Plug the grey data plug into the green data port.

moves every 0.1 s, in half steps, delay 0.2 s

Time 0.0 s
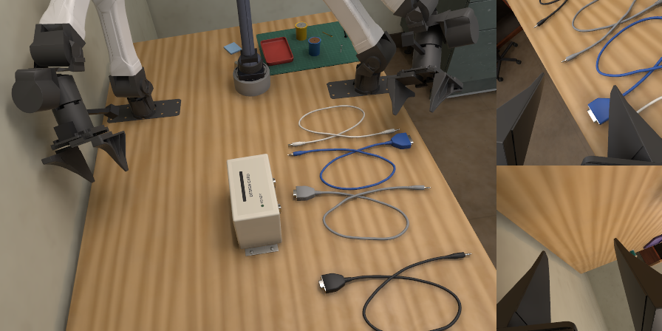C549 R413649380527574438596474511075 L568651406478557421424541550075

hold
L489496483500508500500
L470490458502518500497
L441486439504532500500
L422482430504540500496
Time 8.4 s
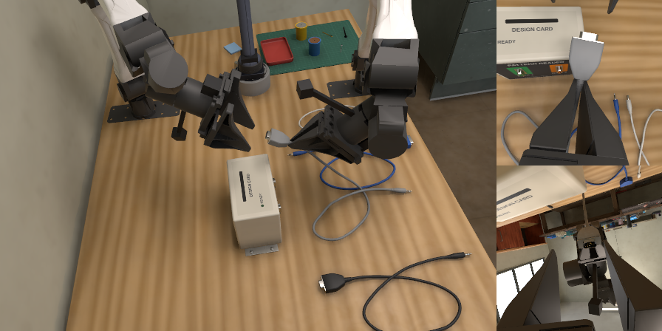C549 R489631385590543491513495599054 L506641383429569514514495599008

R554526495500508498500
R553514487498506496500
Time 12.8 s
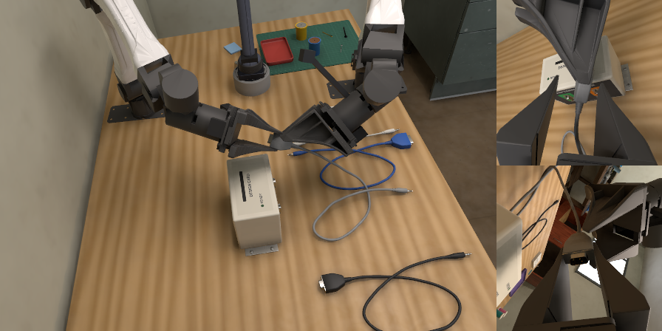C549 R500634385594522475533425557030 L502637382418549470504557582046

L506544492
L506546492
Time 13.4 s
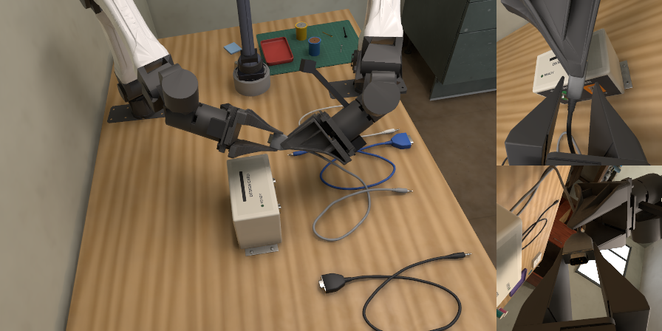C549 R500634385594522475533425557030 L502642381418548470504557582034

hold
hold
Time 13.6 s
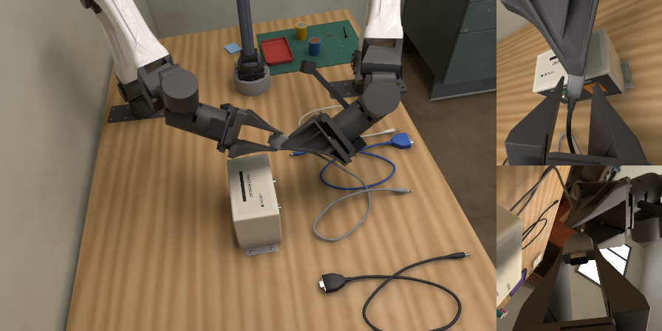C549 R500634385594522475533425557030 L502642381417548470504558581034

L504510502498502502466
hold
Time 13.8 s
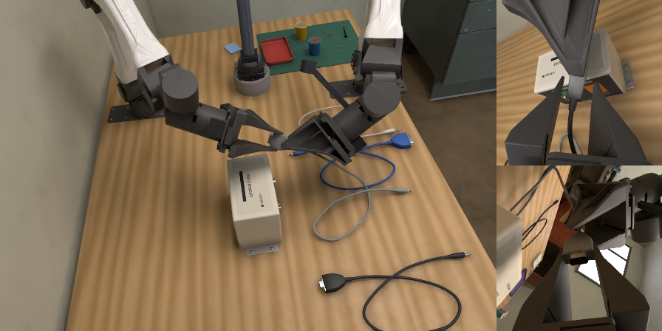C549 R500634385594522475533425557030 L502642381417547470504559581034

hold
hold
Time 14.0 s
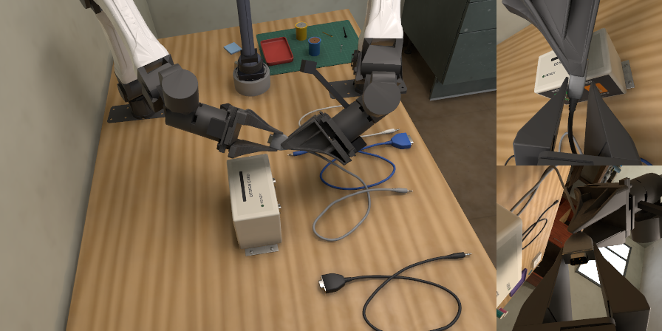C549 R500634385594523476533424557030 L502642380417547469504560580015

R495514484502508500516
hold
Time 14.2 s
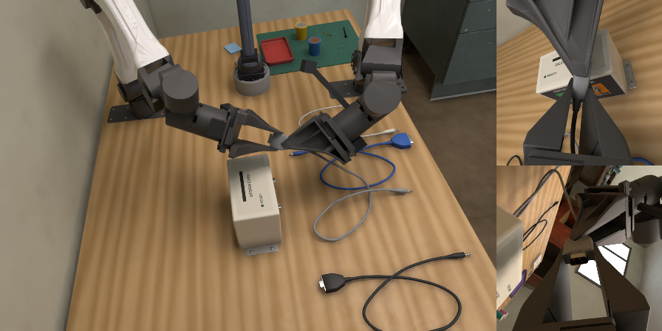C549 R500634385594523476533424557030 L502642380417547469504560580014

hold
R495516486
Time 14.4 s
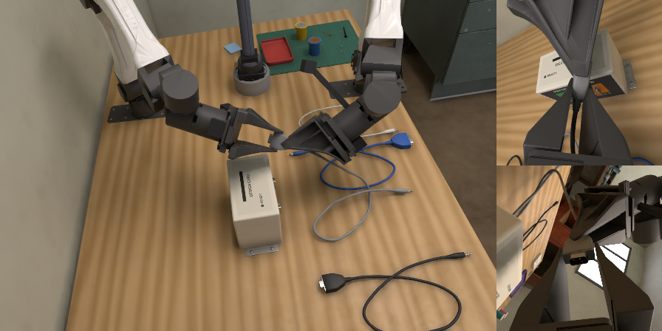C549 R500634385594522475533424557046 L502642380417547469504560580014

R495514488504508500500 L506514504502502500500
R492506494504522498500 L516522501514498493500
R488494505506538494500 L530532496527494485500
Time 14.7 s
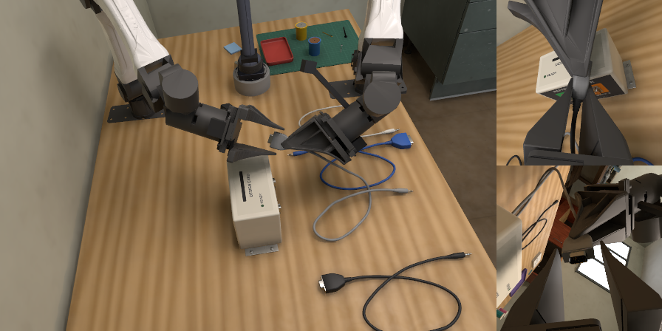C549 R500634385594522475533424557046 L502642380417547469504560580014

R485488523508552492500 L547540488543488478500
R484466537505562488508 L559540473551482473500
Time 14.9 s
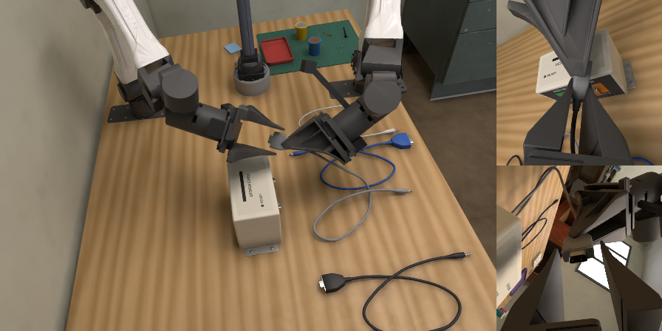C549 R500634384594522473534424555046 L503642380418548469504559581014

R488450543501566482500 L566538461552478469500
R490450539501570478511 L564546459556476469500
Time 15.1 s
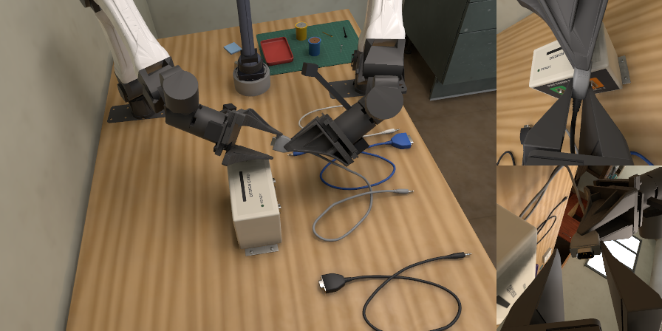C549 R498637388590525465540422548047 L505644380420553472504551586014

R493480526505574480500 L548560465560476469500
R499514512511576483509 L533572472562476469500
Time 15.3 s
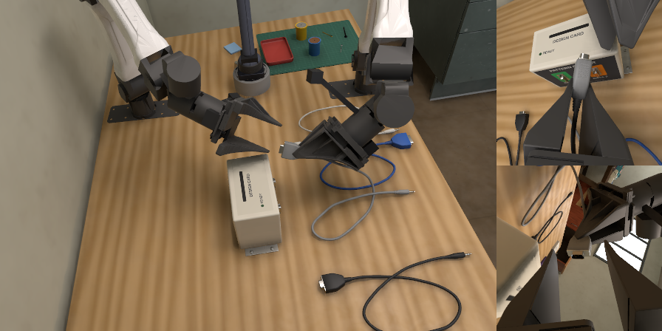C549 R499634394586523455544421543064 L509645375425560473502543590014

R508536494515578483500 L517582479563476471500
R517542479515578483500 L505584482563476471500
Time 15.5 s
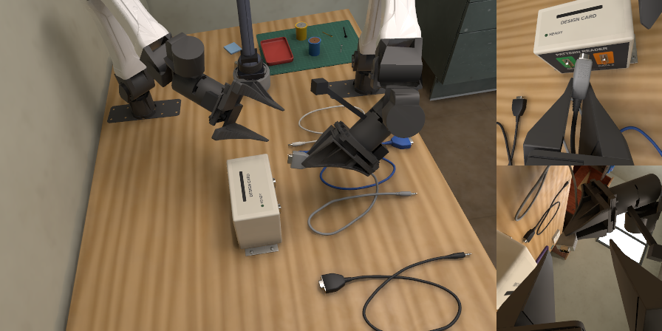C549 R500633398581521445546419536074 L512648371430567477500532595014

R529554470515578483500 L497584480557478473500
R537574472517576489500 L489580481551482475500
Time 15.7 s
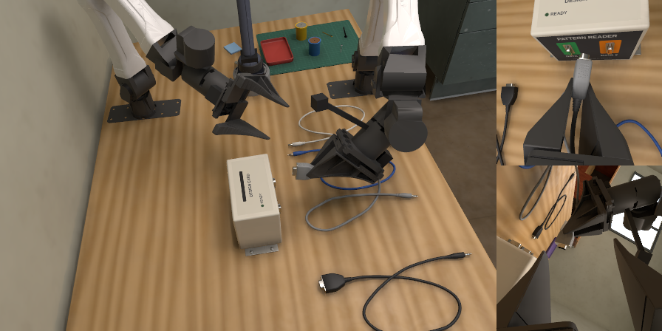C549 R502636401573522435549417527075 L513653369435574482497520598014

R533574476514566495500 L489568481541486480500
R527550477508552496500 L493556482533488482500
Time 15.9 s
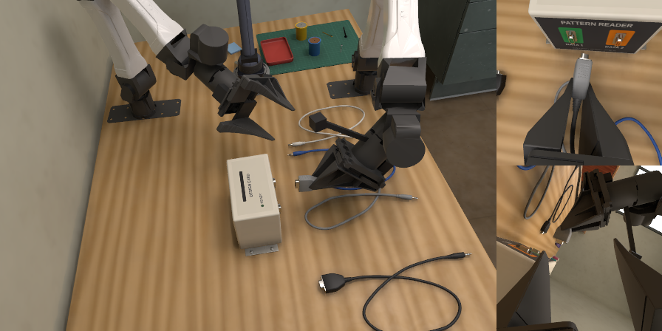C549 R505642401563525426551415516075 L513658367439579489493509599014

R517520477504540494500 L497540486
R507508480 L498528492517494489500
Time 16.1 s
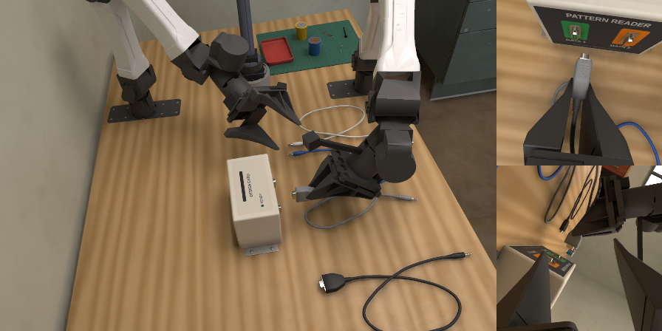C549 R508650401553530420555416505075 L512662365443582494491501600014

L498518496
R503504490
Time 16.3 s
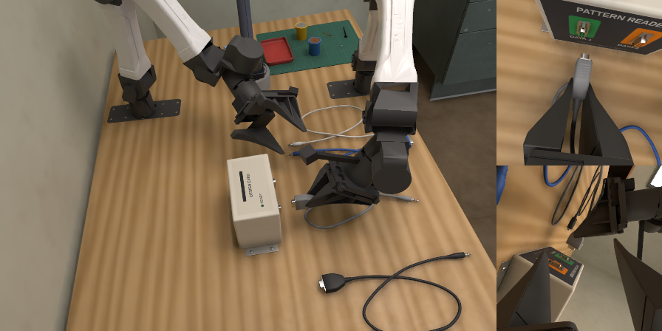C549 R509652400547530417554416500075 L512665364445583496489497599014

hold
hold
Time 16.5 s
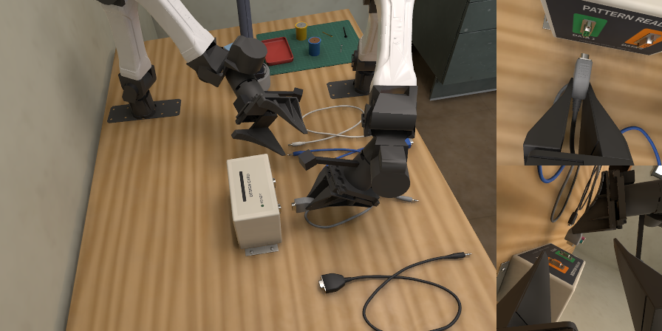C549 R509651399544529415552415498075 L512665364445584497489496599014

hold
hold
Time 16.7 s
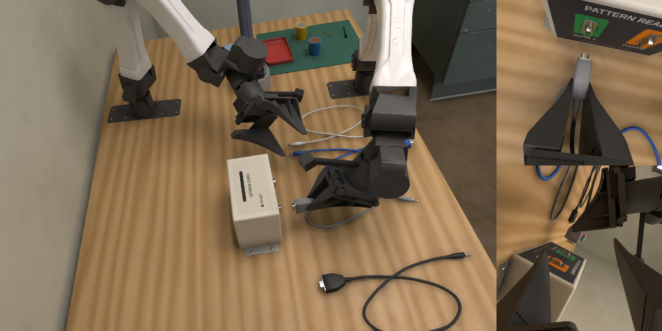C549 R509651399543529414552414497075 L512665364446584498488495599014

L492512498508498496500
L484512499
L478510497508498498500
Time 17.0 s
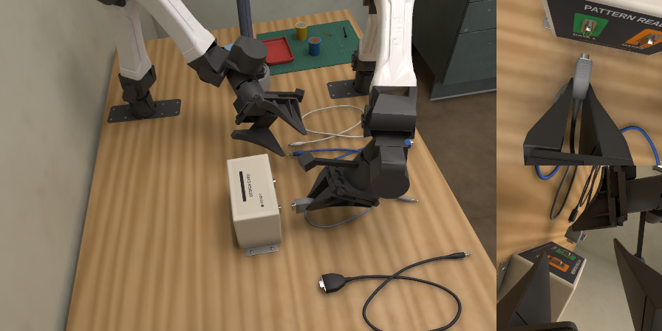C549 R509651398543529414552414497075 L512665364446584498488495599014

L476510495
L478508495506500498500
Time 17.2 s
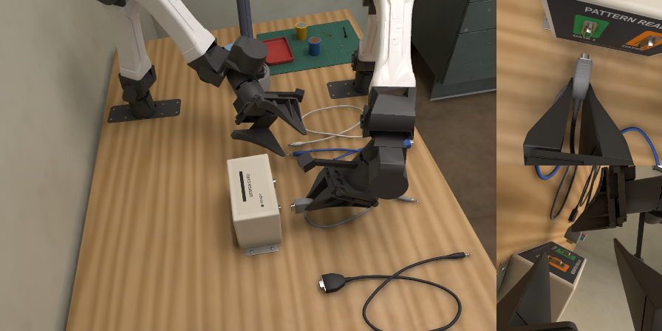C549 R509651398543529414552414497075 L511665364446584498488494599014

L484508493
L488508495
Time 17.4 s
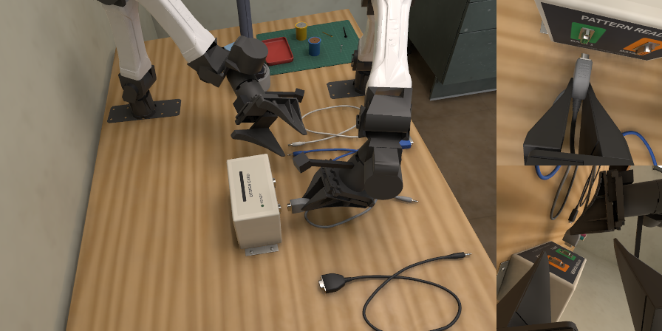C549 R509651398543529414552414497075 L509665363446584499489494599014

hold
hold
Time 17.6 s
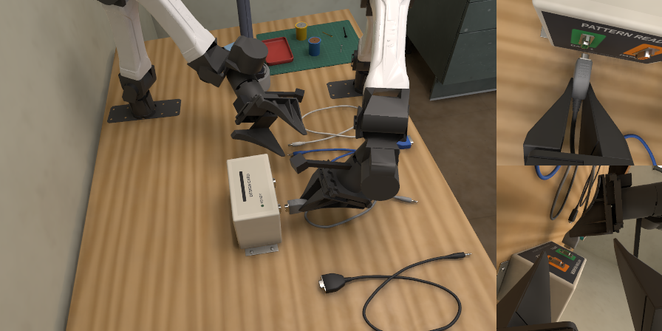C549 R509651398543529414552414497075 L508665363446584499489495599014

hold
L490508499
L486506497
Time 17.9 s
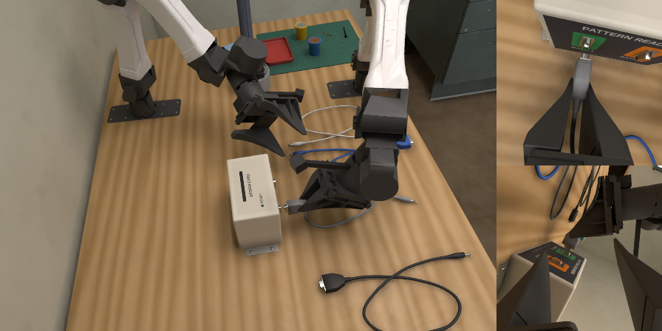C549 R509651398543529414552414497075 L508665363446584499489494599014

L484506497
hold
L490508499
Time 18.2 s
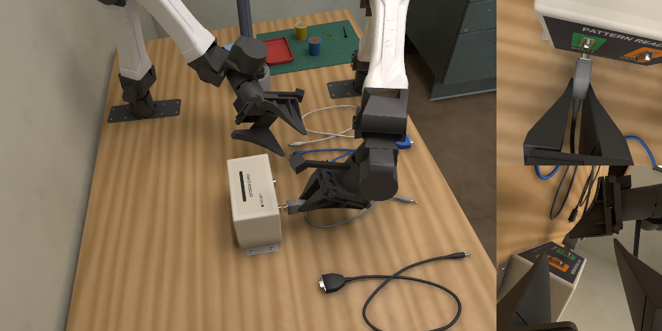C549 R509651398543529414552414497075 L507665363445584499489494599014

hold
hold
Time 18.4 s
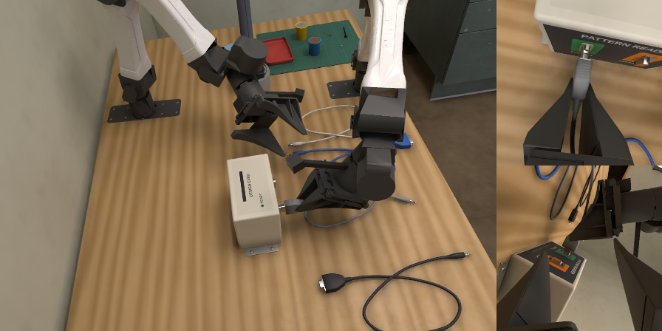C549 R509651398543529414552414497075 L507664363445584499489494599014

L464494502500506508500
L434476505495512520500
L403460513492520530500
L375444521488528541500
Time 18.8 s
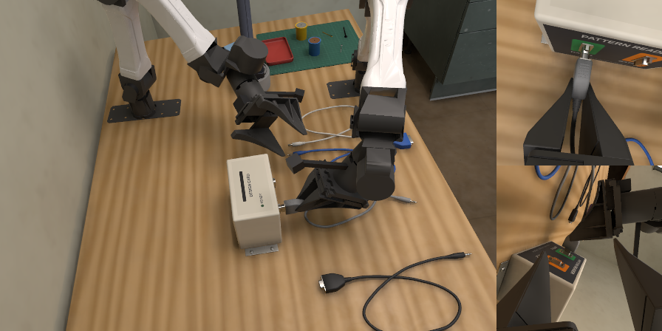C549 R509651398543528414552414497075 L507664363445584499489494599014

L347426532485536551500
L326412541483542559500
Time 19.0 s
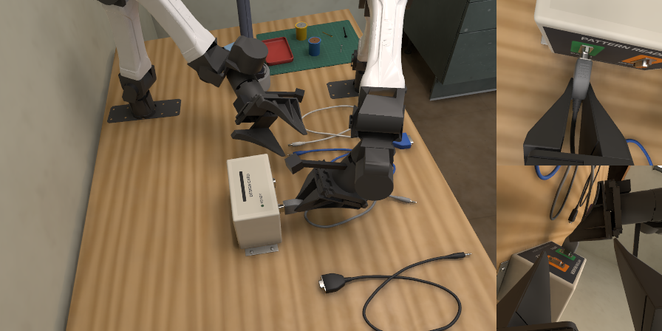C549 R509651398543528414551414497075 L506664363445584499489494599014

L324410543483544561500
L336412541485540559500
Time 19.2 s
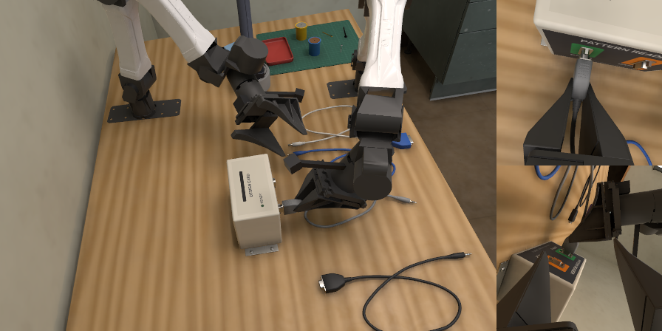C549 R509651398543528414551414497075 L505664363445583499490494599014

L363430529487532549500
L397448517490524539500
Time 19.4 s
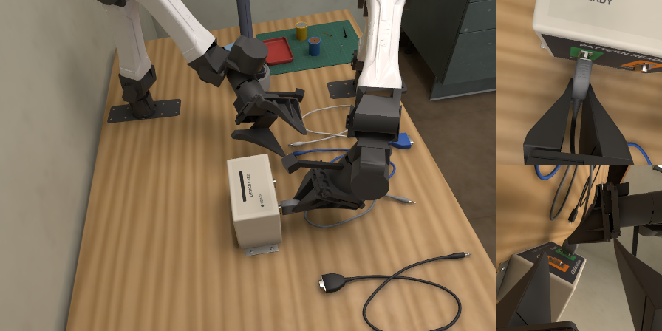C549 R509651398543528414551414497075 L506664362446584498488495599014

L432466508493514526500
L468484498497506516500
L504500494502498506500
L534514492506492496500
L540516492508492496500
L538516492508492496500
hold
L532516496
L528514497
L512506497504498502500
L494498500502502506526
L490496501500502508500
hold
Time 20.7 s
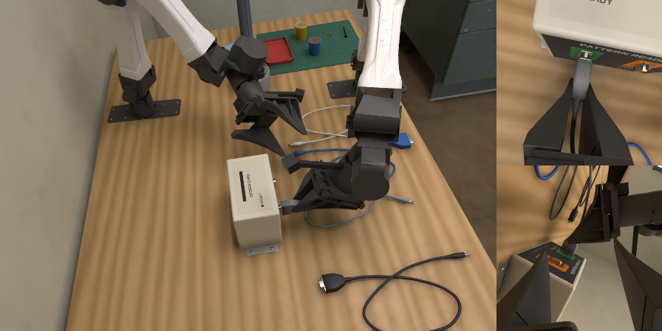C549 R509651398543528414551414497075 L506664362446584498488495599014

hold
L494492500502502506500
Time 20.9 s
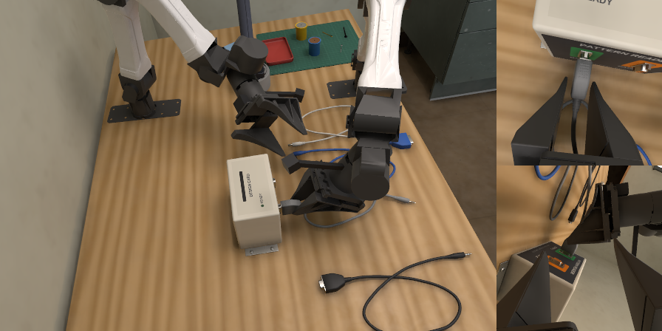C549 R509651398543528414551414497075 L505664362445583498489494599040

L497464512506504504500
L501428526508506502500
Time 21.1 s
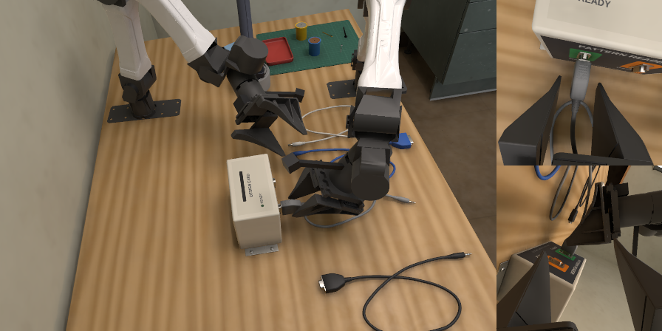C549 R509651398543528414551414497075 L505664362444583498489494599040

L513394521506506502500
L525368513498504502500
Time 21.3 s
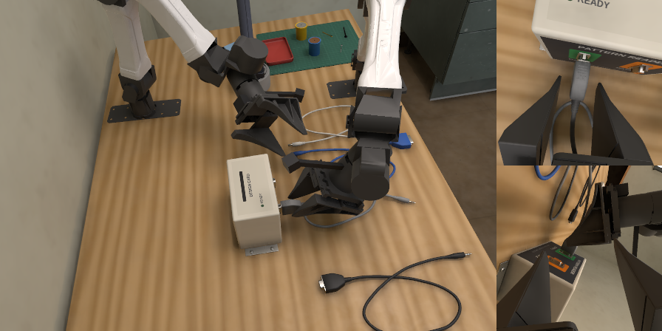C549 R509651398543528414551414497075 L505664363444583499489493599040

L532364502490502505500
L536376498488498505500
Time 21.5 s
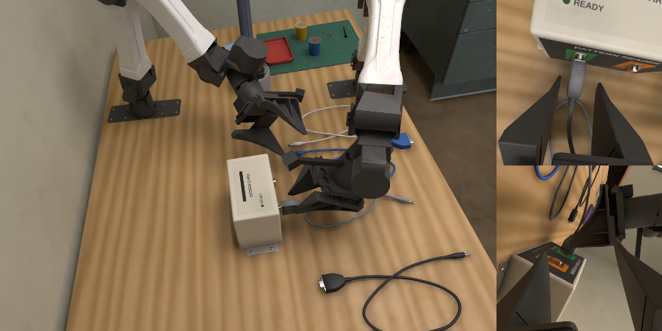C549 R509651398543528414551414497075 L505659363445583502490491599040

L530410502
hold
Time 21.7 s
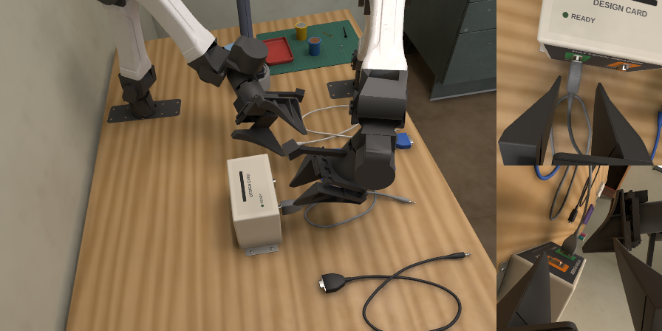C549 R509651398543528414551414497075 L507651362445583500490494599040

hold
hold
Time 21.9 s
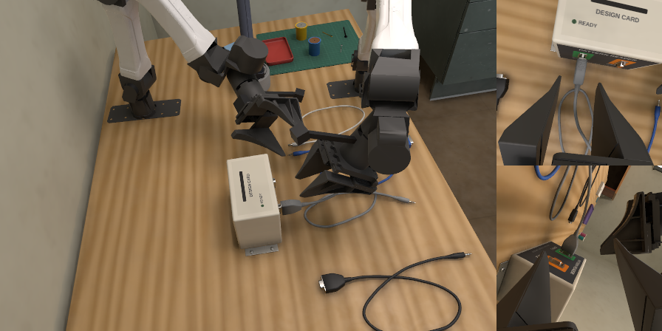C549 R509651398543528414551414497075 L510645361444583497488496599040

hold
L500470504
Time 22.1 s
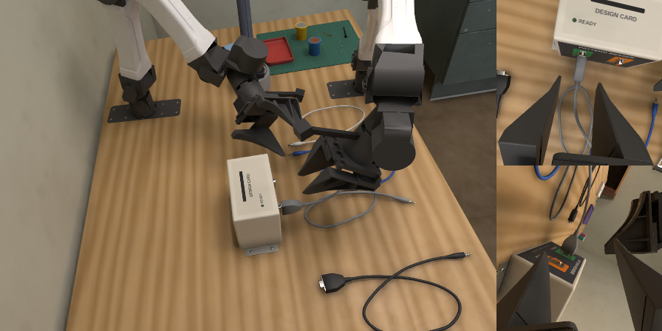C549 R509651398543528414551414497075 L510645362445583498488495599040

hold
hold
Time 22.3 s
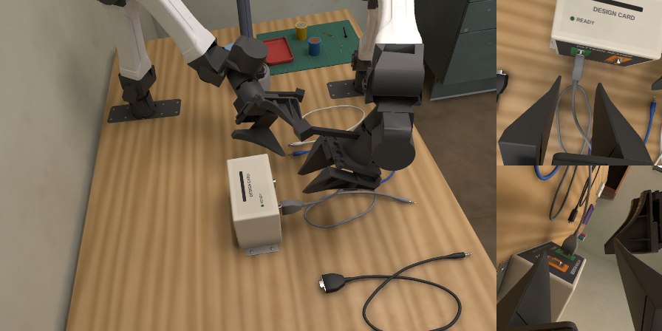C549 R509651398543528414551414497075 L510645363445583499488494599040

hold
hold
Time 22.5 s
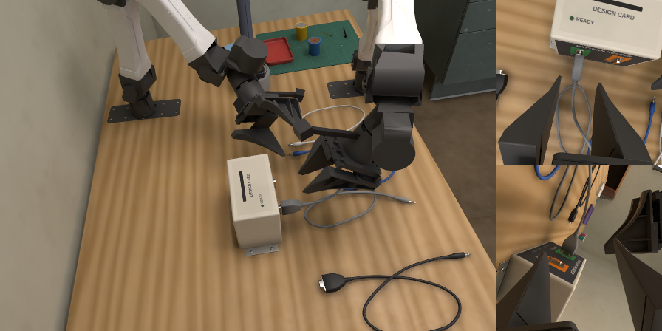C549 R509651398543528414551414497075 L510645363445583499488494599040

hold
hold
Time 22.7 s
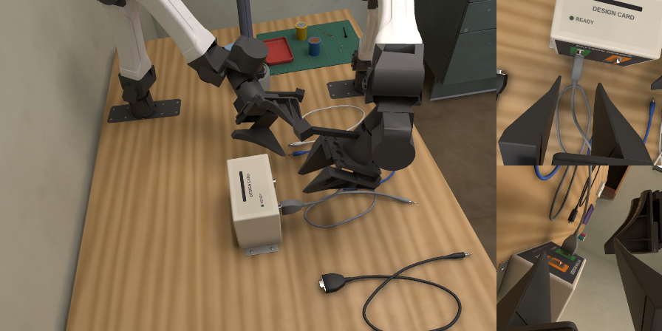C549 R509651398543528414551414497075 L510645363445583499488494599040

hold
hold
